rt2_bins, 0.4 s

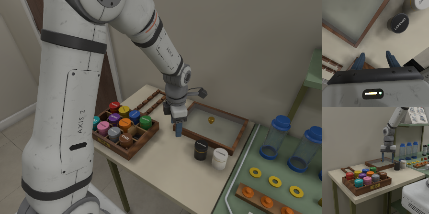R 495 32 98, -1 1 -100, -67 -74 0, 62. Base. Camera 53 -271 627, 60 50 -63, 61 -79 -5

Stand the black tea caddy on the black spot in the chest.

0 132 61 127 128 128 128 111 128 128 128
